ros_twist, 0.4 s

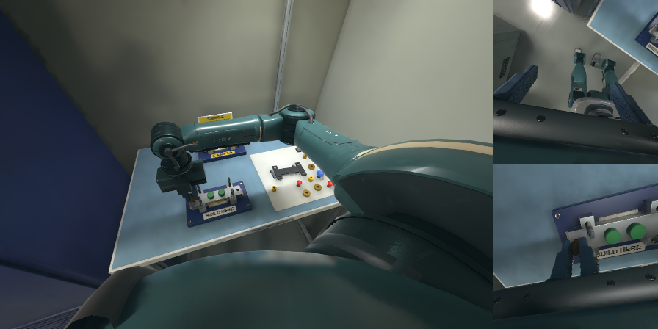R 416 -66 61, 0 0 -100, -30 -95 0, 12. L 300 217 337, 0 0 -100, 0 -100 0, 110. Base. Head -34 46. Camera 96 -46 479, 58 -40 -71, -57 -82 0

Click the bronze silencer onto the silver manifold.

right_twist: {linear: {x: 0.000, y: -0.001, z: -0.022}, angular: {x: 0.00, y: 0.00, z: 0.00}}
right_gripper: {position: 0.000}
left_twist: {linear: {x: 0.000, y: 0.000, z: 0.000}, angular: {x: 0.00, y: 0.00, z: 0.00}}
left_gripper: {position: 0.110}
cmd_vel: {linear: {x: 0.000, y: 0.000}, angular: {z: 0.000}}
head: {pan: 0.00, tilt: 0.00}
